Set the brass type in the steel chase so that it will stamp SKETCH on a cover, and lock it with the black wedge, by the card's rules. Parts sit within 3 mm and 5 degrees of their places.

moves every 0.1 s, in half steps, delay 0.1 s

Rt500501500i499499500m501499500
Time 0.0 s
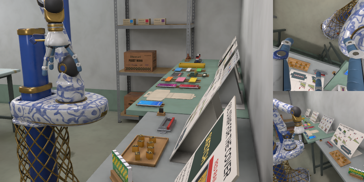C514 R421547557500600500542500591142t500418647i571541647m429541647e393474632

Rt500503500i494497501m506497501
Rt500521506i478488506m522488506
Rt500532507i478488505m522488505
Rt500532506i478487504m522487504
Rt500536500i478487501m522487501
Rt500538493i479488499m521488499
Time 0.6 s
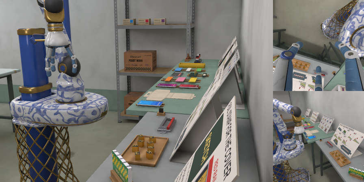C514 R421547557500600500542500591102t500442653i552530652m448530652e393474632

Rt500538488i483490498m517490498
Rt500536482i488493497m512493497
Rt500532477i492495496m508495496
Rt500528474i494496496m506496496
Rt500522476
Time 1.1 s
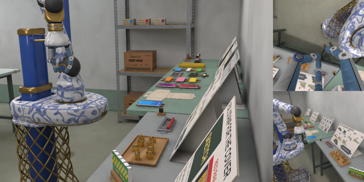C514 R421547557500600500542500591026t500498639i526515650m474515650e393474632

Rt500516480
Rt500508484
B502495500
Rt500500494 B507484500
Rt500500495 B513470500
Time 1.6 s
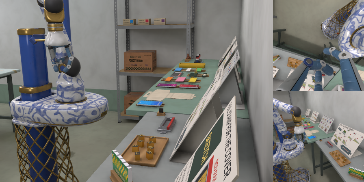C514 R421547557500600500542500591036t500528605i522512647m478512647e393474632

B517458501
B520452501
B520453501
B517458500
B512470500
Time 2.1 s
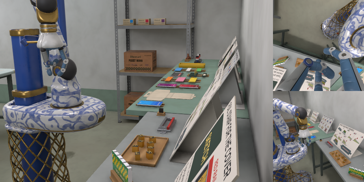C514 R420547533500600501541499591036t500528600i522512647m478512647e392474609

Rt500500501 B507484500
hold
Rt500500502
hold
Rt500500502
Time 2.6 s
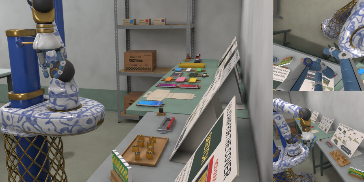C514 R420547525500600501541500591036t500528600i522512647m478512647e392474600

hold
hold
R510506503500508500500
R526514506500516500500
R550526508500530500500
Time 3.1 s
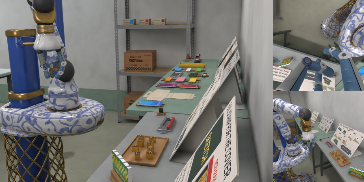C514 R421548525500600501545499589036t500528603i522512647m478512647e393474600

R569538512500544500500
R589548511500558500500
R602554510500566498500
R608558507500568498500
R606558501498568498500
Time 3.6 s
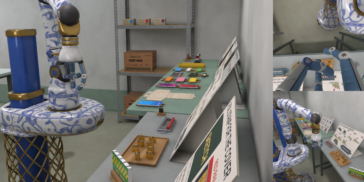C514 R443560527499600501581500559036t500528603i522512647m478512647e405472596

R607560495498568498500
R607560489500568498500
R608558483500568498500
R606558479498568498500
R604558476498570496500
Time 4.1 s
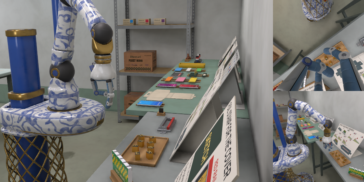C514 R471576524498600501600502500036t500528603i522512647m478512647e431474586

R604558474498570496500
R604560476498568498500
R604558478498566498500
R596554482498562496500e587562489
R581546487498554496500e573556494
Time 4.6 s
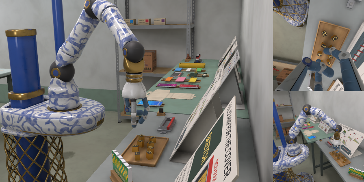C514 R498591518499600501581502441036t500528603i522512647m478512647e459487578

R559532491498538498500
R539518495498522498500
R518508497498510498500
hold
hold
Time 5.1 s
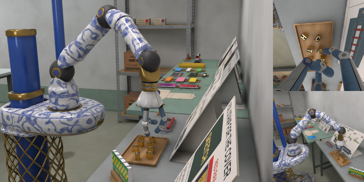C514 R509598516499600500563500423036t500528603i522512647m478512647e471497577

hold
hold
hold
R496512498
R493526493
R493532493
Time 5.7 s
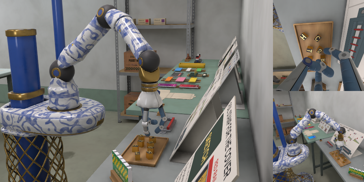C514 R509598516500600500564500423036t500528603i522512647m478512647e471497576

R494530496
R496526498500502498500
R498522500
R500518500
R500514500
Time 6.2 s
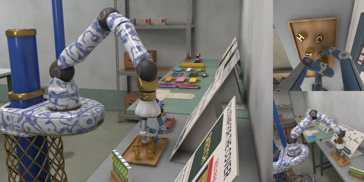C514 R508606515500600500563500422036t500528603i522512647m478512647e473500574

R500508500
hold
hold
Ri495497500m505497500
hold
hold
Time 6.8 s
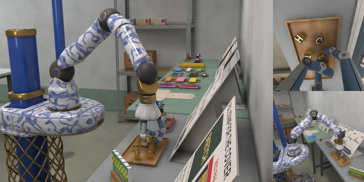C514 R508608515501600500563500422035t500528603i521512647m479512647e473501573

Rm502499500
Ri498499500
Ri497499499m503500499
Ri496499499
Ri495499498m504499499
Ri495500498m505499499
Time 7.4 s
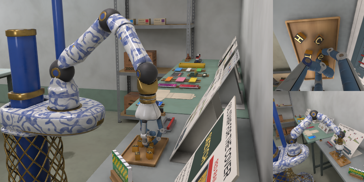C514 R508608515501600500563500422029t500528603i517509647m483510647e473501573

Ri494500498
Rm506499498
hold
hold
R500490500
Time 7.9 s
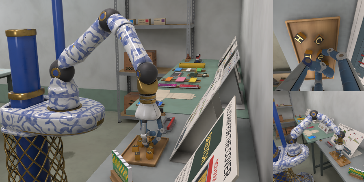C514 R508608515501600500563500422028t500528603i516510647m483510647e473501573

R500480500
R500468502
R503460508500504500500
R510462527500514500500
R518472548500526500500
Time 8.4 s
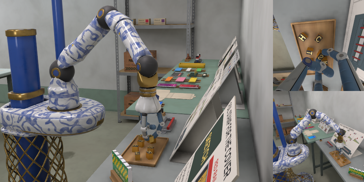C514 R508601516501600500561499421028t500528603i516510647m483510647e471498575

R528486571500540500500
R535494589500550500500
R538498601502556502500
R540500604502558500500e512504577
R542500606500558500500e510506579
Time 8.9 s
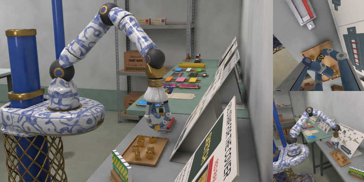C514 R516598535500600499529499404029t500528603i516510647m483510647e472494590

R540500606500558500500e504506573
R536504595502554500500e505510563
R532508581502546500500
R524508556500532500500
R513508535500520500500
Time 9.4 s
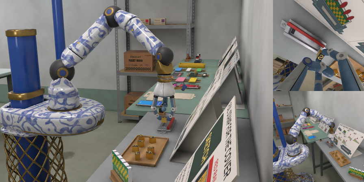C514 R527600562500600499476499403028t500528603i516510647m483510647e474497608

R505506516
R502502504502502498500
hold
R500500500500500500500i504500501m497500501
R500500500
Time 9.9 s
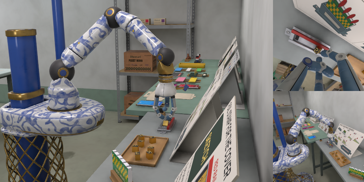C514 R528600565501600500470500404023t500528603i512509645m488509645e474498611

hold
hold
Ri504502500m495502500
Ri505503500m494503500
hold
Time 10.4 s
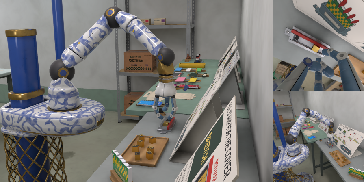C514 R528600565500600499470500404028t500528603i517510646m484509647e474498611

hold
hold
hold
hold
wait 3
R500500500500508500500
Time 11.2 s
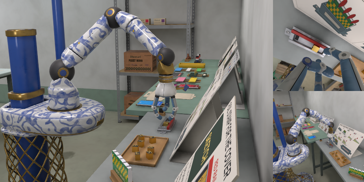C514 R528600565500600499471500404036t500528603i521512646m479512647e474498611

R502500500500520500500
R504500502500538500500
R504500502500556500500
R504498502500572500500
R506500502500580500500
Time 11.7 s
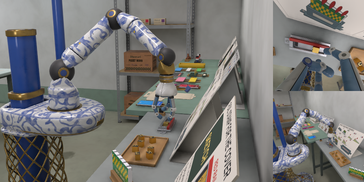C514 R529600565500600499441500420036t500528603i521512646m479512647e475500613

R506500504502584500500
R506500504500584500500e512524525
R506500502500584500500
R506500504500582500500
R506500502500576500500
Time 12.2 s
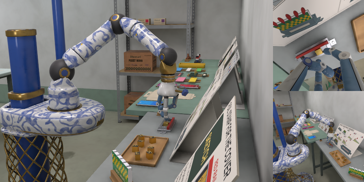C514 R531600566500600500401500484036t500528603i521512646m479512647e478505619

R504500502500566500500
R502508502500546500500e509520515
R502514502500528500500
R502516500500514500500
R500514500
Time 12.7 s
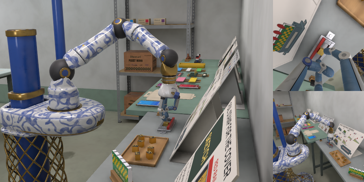C514 R532602567500600500404500529036t500528603i521512646m479512647e480510623

hold
R500502500
hold
hold
hold
R498504500
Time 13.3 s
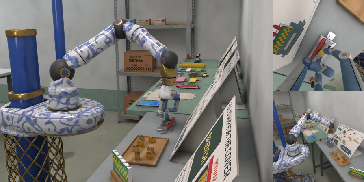C514 R532604567500600500404500530036t500528603i521512646m479512647e481511623

R498510500
R500512500
R500512498
R500510498
R500510500
